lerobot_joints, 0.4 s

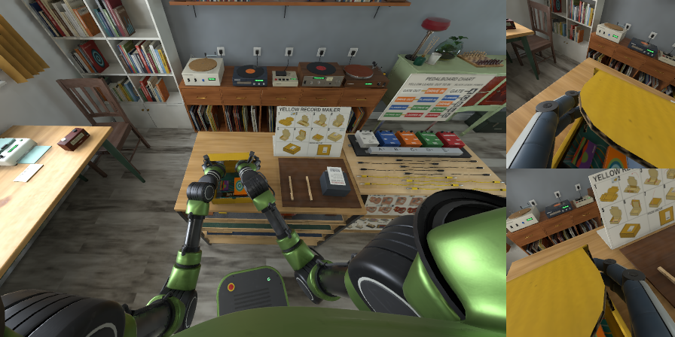R joints -24 -2 114 -12 -39 127, 617 -98 197, 80 -37 -48, -48 -86 -14, 0, tips 0 -2 139, 12 8 147, -12 15 145. L joints -16 -3 114 20 -41 95, 630 94 197, 86 18 -47, 27 -96 12, 0, tips 0 6 142, 12 -7 146, -12 -9 144. Torso joints 697. Base. Head -10 54. Camera 103 -13 834, 58 -10 -81, -17 -99 0
{"right_j1.pos": -24.1, "right_j2.pos": -2.2, "right_j3.pos": 113.9, "right_j4.pos": -12.0, "right_j5.pos": -38.6, "right_j6.pos": 126.9, "right_grip.pos": 0, "right_thumb_x.pos": 0.0, "right_thumb_y.pos": -2.0, "right_thumb_z.pos": 138.6, "right_index_x.pos": 11.5, "right_index_y.pos": 8.1, "right_index_z.pos": 146.9, "right_middle_x.pos": -11.5, "right_middle_y.pos": 14.7, "right_middle_z.pos": 145.1, "left_j1.pos": -16.3, "left_j2.pos": -2.7, "left_j3.pos": 114.3, "left_j4.pos": 20.1, "left_j5.pos": -40.5, "left_j6.pos": 95.0, "left_grip.pos": 0, "left_thumb_x.pos": 0.0, "left_thumb_y.pos": 5.9, "left_thumb_z.pos": 142.1, "left_index_x.pos": 11.5, "left_index_y.pos": -7.0, "left_index_z.pos": 145.6, "left_middle_x.pos": -11.5, "left_middle_y.pos": -9.5, "left_middle_z.pos": 143.7, "t1.pos": 697.2, "forward.pos": 0.0, "left.pos": 0.0, "turn_left.pos": 0.0, "pan.pos": -9.9, "tilt.pos": 53.9}

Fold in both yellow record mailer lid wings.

{"right_j1.pos": -25.0, "right_j2.pos": -4.1, "right_j3.pos": 112.6, "right_j4.pos": -13.7, "right_j5.pos": -32.2, "right_j6.pos": 128.0, "right_grip.pos": 0, "right_thumb_x.pos": 0.0, "right_thumb_y.pos": 10.0, "right_thumb_z.pos": 131.4, "right_index_x.pos": 11.5, "right_index_y.pos": -16.7, "right_index_z.pos": 133.9, "right_middle_x.pos": -11.5, "right_middle_y.pos": -6.9, "right_middle_z.pos": 135.5, "left_j1.pos": -17.7, "left_j2.pos": -5.0, "left_j3.pos": 113.6, "left_j4.pos": 19.7, "left_j5.pos": -34.1, "left_j6.pos": 94.0, "left_grip.pos": 0, "left_thumb_x.pos": 0.0, "left_thumb_y.pos": -10.1, "left_thumb_z.pos": 133.5, "left_index_x.pos": 11.5, "left_index_y.pos": 26.0, "left_index_z.pos": 123.6, "left_middle_x.pos": -11.5, "left_middle_y.pos": 1.1, "left_middle_z.pos": 139.2, "t1.pos": 696.7, "forward.pos": 0.1, "left.pos": 0.0, "turn_left.pos": 0.0, "pan.pos": -9.9, "tilt.pos": 53.9}
